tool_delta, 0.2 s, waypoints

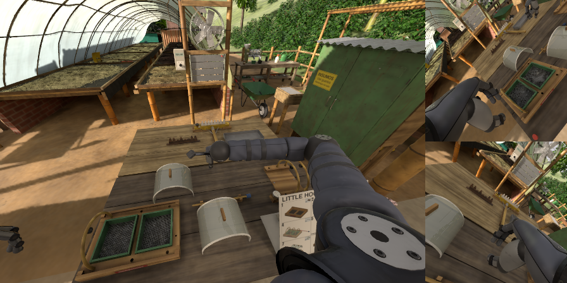R -13 516 477, -5 100 7, -14 -8 99, 24, tips 15 27 124, 23 66 126, 6 66 125, -10 40 66, -21 39 59. L -466 398 81, 0 100 0, -12 0 -99, 29, tips 15 -25 124, 24 -69 125, 6 -69 125, -10 -40 66, -22 -39 60. Base. Head -28 38. Camera 776, 0 62 78, 100 0 0

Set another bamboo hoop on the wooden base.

R451506503500499518500t500500500i500499500m500500500r500500499l500500499 L500500500t500500500i500501500m500500500r500500500l500500500 B500500500
